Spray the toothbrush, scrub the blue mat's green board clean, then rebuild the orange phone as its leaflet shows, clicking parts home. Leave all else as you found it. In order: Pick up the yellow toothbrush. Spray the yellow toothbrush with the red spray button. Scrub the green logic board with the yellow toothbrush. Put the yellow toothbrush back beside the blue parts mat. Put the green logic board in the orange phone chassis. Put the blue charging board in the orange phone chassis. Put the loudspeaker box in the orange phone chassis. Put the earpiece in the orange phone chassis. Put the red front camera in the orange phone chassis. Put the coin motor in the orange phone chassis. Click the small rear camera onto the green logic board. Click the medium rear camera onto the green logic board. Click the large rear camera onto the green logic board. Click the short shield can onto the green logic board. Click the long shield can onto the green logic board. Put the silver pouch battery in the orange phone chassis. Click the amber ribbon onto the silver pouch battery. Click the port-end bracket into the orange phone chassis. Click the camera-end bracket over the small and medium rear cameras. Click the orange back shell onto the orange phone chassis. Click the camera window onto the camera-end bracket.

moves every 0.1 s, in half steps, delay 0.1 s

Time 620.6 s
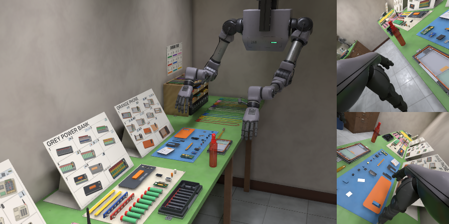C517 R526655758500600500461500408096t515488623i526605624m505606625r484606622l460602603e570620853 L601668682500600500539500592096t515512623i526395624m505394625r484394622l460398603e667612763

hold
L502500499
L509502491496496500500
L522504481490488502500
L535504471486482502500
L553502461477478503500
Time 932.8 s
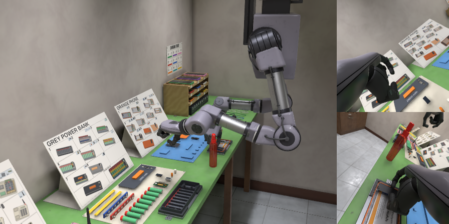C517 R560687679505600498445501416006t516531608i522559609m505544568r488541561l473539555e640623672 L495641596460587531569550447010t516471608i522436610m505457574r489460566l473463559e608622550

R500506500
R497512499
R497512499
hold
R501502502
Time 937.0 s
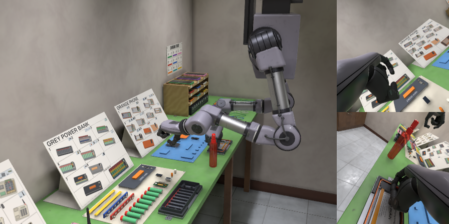C517 R560689680500600499445499416000t516540606i521549607m505544571r489540563l473538557e643622673 L495641596460586531569550447010t516471608i522436610m505457574r489460566l473463559e608622550

Rm500500497l500500498
Rm500500497r500501497l500500498
Rm500500497l500501498
R502522499m500500497r500501497l500501498
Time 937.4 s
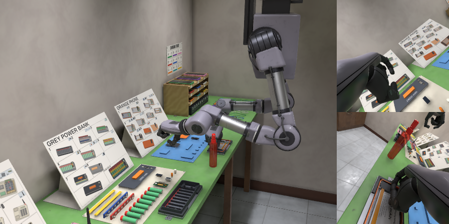C517 R560689680500600499445499416000t516540606i521549607m505544567r488541559l473538554e643622673 L495641596460586531569550447010t516471608i522436610m505457574r489460566l473463559e608622550

R502524499m500500497l500501498
R502526499m500501498r500501498l500501498
Rm500501498
Ri499490495r500501499l500501499
hold
R502522499
R502516499
R502508499
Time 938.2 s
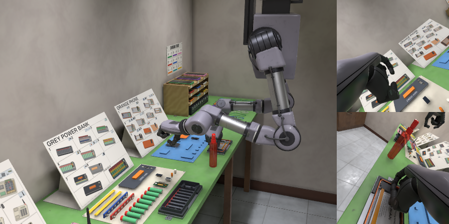C517 R560690680500600499445499416000t516540605i521549606m505545563r488543556l472540551e643622673 L495641596460586531569550447010t516471608i522436610m505457574r489460566l473463559e608622550

R502504499
R502500499
R502500499500498500500
R502502499500494500500i499489493
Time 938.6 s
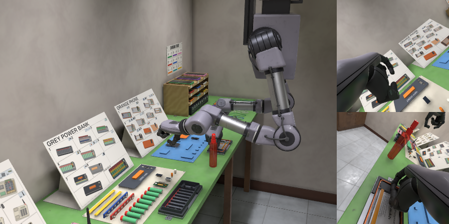C517 R560689680500600500445500416000t515541607i521549608m505545563r488543556l472540551e643622673 L495641596460587531569550447010t516471608i522436610m505457574r489460566l473463559e608622550

R500502500500492500500
R500502500500494500500
R500502500500492500500t502512494
R500502500500492500500
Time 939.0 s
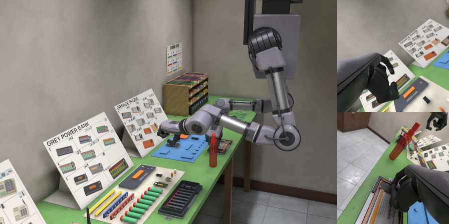C517 R560689680500600500450500414000t515541607i521548608m505545563r488543556l472540551e642622673 L495641596460586531569550447010t516471608i522436610m505457574r489460566l473463559e608622550

Rt503512494
hold
hold
R500506500
R500510500
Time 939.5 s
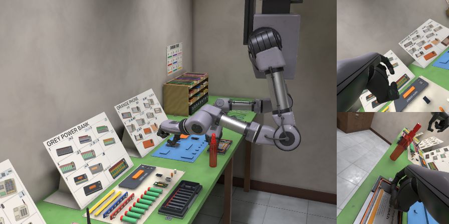C517 R560689680500600500452500412000t514542607i521548608m505545563r488543556l472540551e641623674 L495641596460587531569550447010t516471608i522436610m505457574r489460566l473463559e608622550

R500512500
R502516499
R502518499
R502518499
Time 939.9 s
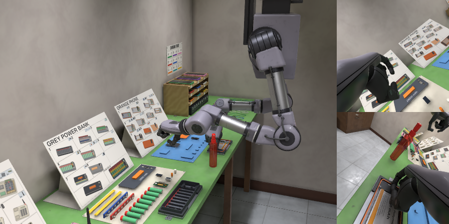C517 R560690680500600499452499412000t514541606i521548608m505545563r488543556l472540551e641623674 L495641596460586531569550447010t516471608i522436610m505457574r489460566l473463559e608622550

R502520499
hold
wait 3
R503500501t503509498i499493497m500500501r500500501
R496480502t502494504i501508503m500499505r500499504l500499503
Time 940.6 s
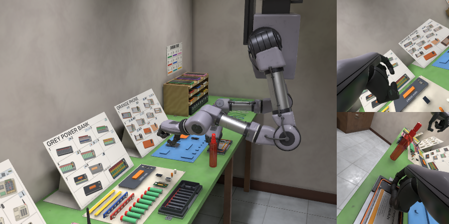C517 R560690679500600499452499412000t514541606i521548607m505545563r488543556l472540551e641623674 L495641596460586531569550447010t516471608i522436610m505457574r489460566l473463559e608622550

R474460510t500479506i502525506m500498508r500497507l500500506
R446450522501502502500t500474505i502526505m500500506r500499506l501498507
R422464532t500479503i502523502m500500506r500499506l500498506
R409484536500502500500t501488500i501511500m500500505
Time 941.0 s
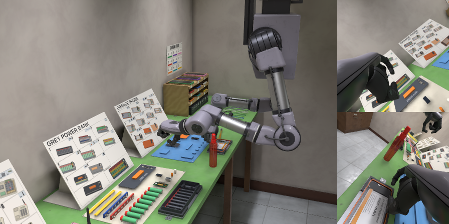C517 R553682683499600500451500413023t514520613i523572614m505544570r489541563l473538558e638624675 L495641596460586531569550447010t516471608i522436610m505457574r489460566l473463559e608622550

R403494537499504498500
R404494536r500500501
R403494539i500501500
R403496539501502502500
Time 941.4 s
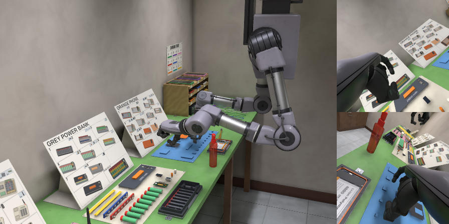C517 R533680690501600499450500413034t515512612i524580613m505543574r489540566l473537560e619628684 L495641596460587531569550447010t516471608i522436610m505457574r489460566l473463559e608622550

R407496537501504502500
R407496537
R409496536
R420500531501502502500
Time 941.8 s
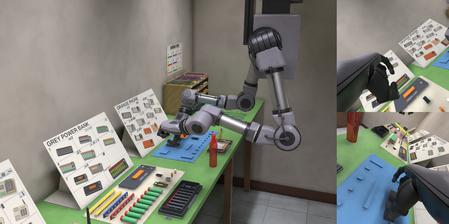C517 R513679699500600499448500414035t515512612i524580613m505543575r489540566l473537560e599626692 L495641596460587531569550447010t516471608i522436610m505457574r489460566l473463559e608622550

R448510521
R472516510
R491516504
R498512501
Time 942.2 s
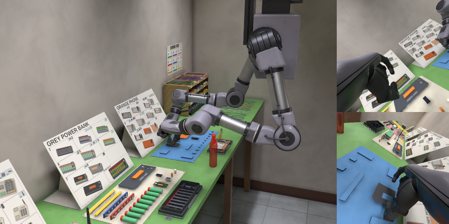C517 R502682703500600499448500415035t515512612i524580613m505543575r489540566l473537560e586623696 L495641596460586531569550447010t516471608i522436610m505457574r489460566l473463559e608622550

hold
hold
hold
R502518499500502500500
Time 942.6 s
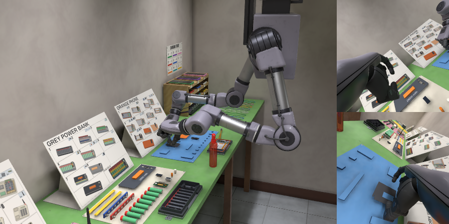C517 R502683703500600500448500415035t515512612i524580613m505543575r489540566l473537560e586622696 L495641596460587531569550447010t516471608i522436610m505457574r489460566l473463559e608622550

R502536499
R502538499
R500526500
R500518500
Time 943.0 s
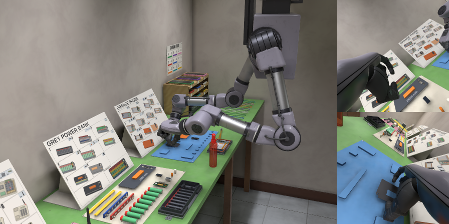C517 R503688702500600500447500415035t515512612i524580613m505543575r489540566l473537560e585622696 L495641596460587531569550447010t516471608i522436610m505457574r489460566l473463559e608622550

R500510500
R500504500
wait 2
Rt500503496i500497496
Rt500504500i500497500m500500499r500500499l500500499
Rt500501499i500499499m500501500r500500501l500500499
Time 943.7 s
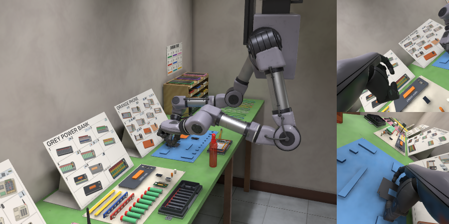C517 R503691703500600500447500415033t515513611i524579612m505543575r489540566l473537560e585622696 L495641596460587531569550447010t516471608i522436610m505457574r489460566l473463559e608622550

Rt500501500i500499500r500500501
Rt500503499i500496498m500500498r500500498l500500499
Rm500500497l500500498
Rm500500497r500500497l500500497
Rm500500497r500500497
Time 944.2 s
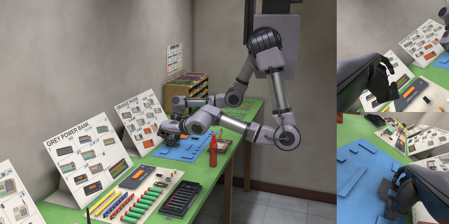C517 R503691702500600500447500415030t515516610i524576611m505544572r489540564l473537558e585622696 L495641596460587531569550447010t516471608i522436610m505457574r489460566l473463559e608622550

Rm500500497r500500497l500500498
Rm500500497r500500497l500501498
R500500500m500500497r500501498
R500492500r500501498
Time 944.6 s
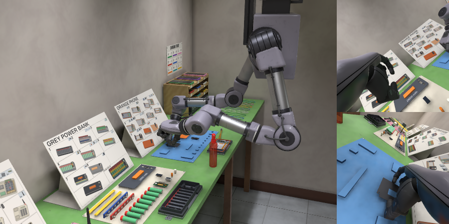C517 R503691703500600500447500415029t515516610i524576611m505544569r489540561l473537555e585622696 L495641596460587531569550447010t516471608i522436610m505457574r489460566l473463559e608622550

R503480501l500501499
R518464501t501503498i500498498
R538456503t500502498i500499499r500500501
R565472504t500501498m500500501l500500501
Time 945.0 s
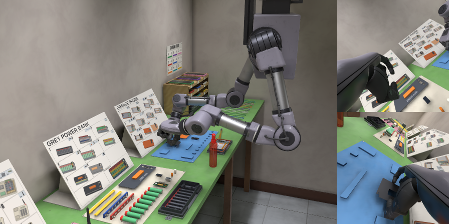C517 R504686703500600500447500415028t515516610i524576610m505544567r488541559l473539554e588623696 L495641596460586531569550447010t516471608i522436610m505457574r489460566l473463559e608622550

R588488507499498498500m500500502r500500502l500499502
R601500506m500500503r500499502
R601502506500498500500i500499500m500500503r500499503l500499502
R601502506500498500500l500500502
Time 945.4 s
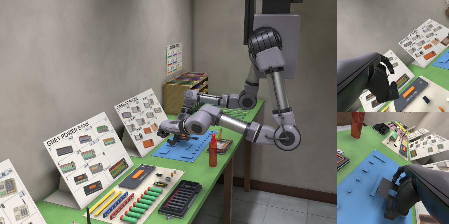C517 R521682704500600500448500415029t515516608i524576610m505544569r489541561l473538555e605627698 L495641596461587531569550447010t516471608i522436610m505457574r489460566l473463559e608622550

R602500507m500500502r500500502
R599500506i500500499
R599502506499498498500l500500501
R601502506m500500501r500500501
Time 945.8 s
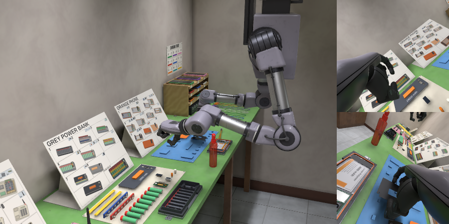C517 R542682705500600501448500414028t515517608i524576610m505544571r489540564l473538557e628625703 L495641596461587531569550447010t516471608i522436610m505457574r489460566l473463559e608622550

R597502507
R593504507498498501500
R583508505
R558512503
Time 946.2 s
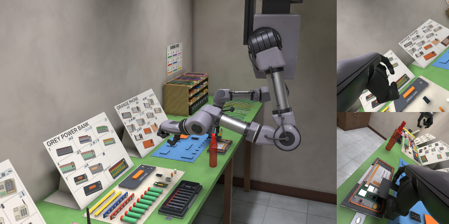C517 R563683706500600500449500414028t515517608i524577609m505544572r489540564l473538558e649616711 L495641596461587531569550447010t516471608i522436610m505457574r489460566l473463559e608622550

R529516502
R512516501
R504510500
hold
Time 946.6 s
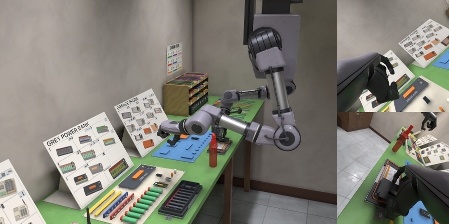C517 R572686707500600500450500414028t515517608i524577609m505544572r489540564l473538558e656612714 L495641596460587531569550447010t516471608i522436610m505457574r489460566l473463559e608622550

R498502501
hold
hold
hold
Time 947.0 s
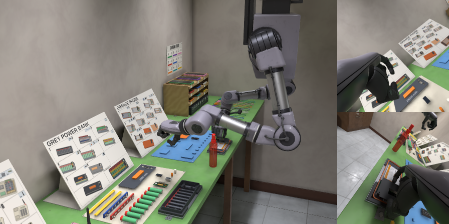C517 R572686707500600500450500414028t515517608i524577609m505544572r489540564l473538558e656612713 L495641596460587531569550447010t516471608i522436610m505457574r489460566l473463559e608622550

R501508497
R501514497500498500500
R499512498
hold
hold
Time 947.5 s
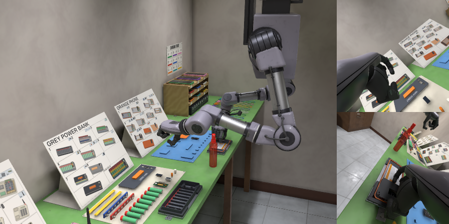C517 R572688706500600500450500413028t515517608i524577609m505544572r489540564l473538558e655613712 L495641596460587531569550447010t516471608i522436610m505457574r489460566l473463559e608622550

hold
Rt500500501i500500501m500500501l500499501
Rt500498503i500502503r500500501
Rt500496504i500504505m500500502l500500501
Rt500496504r500500501l500500501
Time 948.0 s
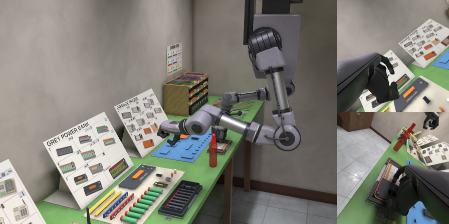C517 R572688706500600500450500413030t515516610i524578611m505544573r489540565l473537559e655613712 L495641596460587531569550447010t516471608i522436610m505457574r489460566l473463559e608622550

Rt500496503i500502502
hold
Rt500495502
R503500501
R503496501t499494502
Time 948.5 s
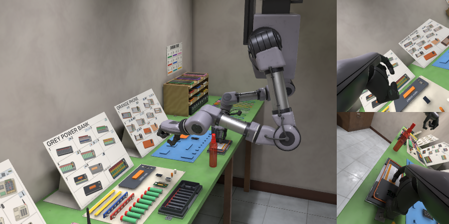C517 R571688706500600500450500413032t516515612i524581614m505544574r489540566l473537559e655613712 L495641596460587531569550447010t516471608i522436610m505457574r489460566l473463559e608622550

R503494501t499494502
R501494502
Rt500501499
R500498500t500503499
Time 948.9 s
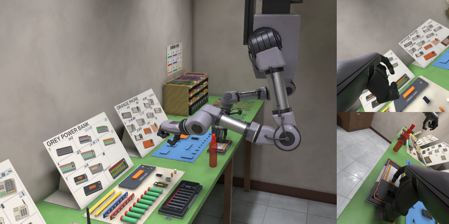C517 R572687706500600500450500413039t515509615i524581614m505544574r489540566l473537559e656613713 L495641596460587531569550447010t516471608i522436610m505457574r489460566l473463559e608622550

hold
Rt500501499
Rt501503495i500497495
Rt501505495i500495495
Rt500505496
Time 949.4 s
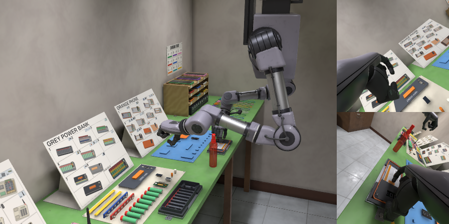C517 R572686706500600500450500413034t515512612i524580613m505544574r489540566l473537559e656612713 L495641596460587531569550447010t516471608i522436610m505457574r489460566l473463559e608622550

R499500498t500505499i500496500
Rt500505500i500495500
Rt500506500i500495500
Ri500495500
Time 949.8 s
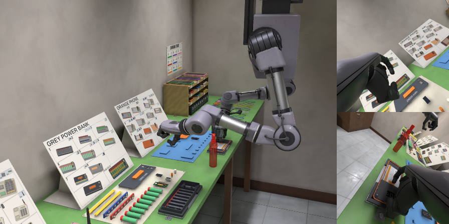C517 R572687706500600500450500413025t516519609i523574610m505544574r489540566l473537559e656612712 L495641596460587531569550447010t516471608i522436610m505457574r489460566l473463559e608622550

Ri500495500
Rt500502500i500495500
Ri500495500
Rt500502500i500495500
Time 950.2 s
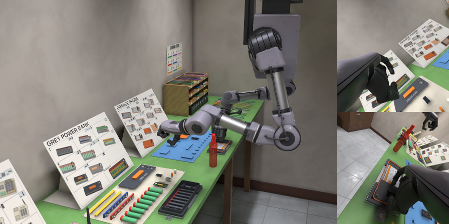C517 R572686706500600500450500413017t516524608i523567610m505544574r489540566l473537559e656613712 L495641596460587531569550447010t516471608i522436610m505457574r489460566l473463559e608622550

Rt500503500i500495500
Rt500503500i500495500
Rt500504500i500495500
Rt500504500i500495500
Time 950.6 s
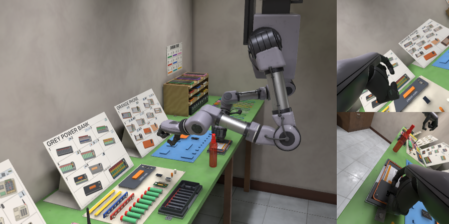C517 R572686706500600500450500413011t516527609i522561610m505544574r489540566l473537559e656613712 L495641596460587531569550447010t516471608i522436610m505457574r489460566l473463559e608622550

Rt500504500i500495500
Rt500504500i500495500
Rt500504500i500495500
Rt500504500i500495500
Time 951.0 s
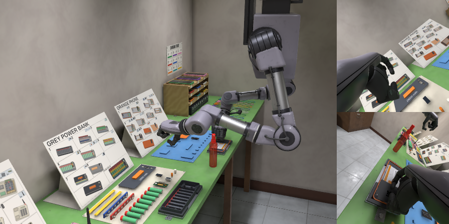C517 R572686706500600500450500413003t516531609i522555610m505544574r489540566l473537559e656613712 L495641596460587531569550447010t516471608i522436610m505457574r489460566l473463559e608622550

Rt500505500
Rt500505500
Rt500505499
Rt500505499
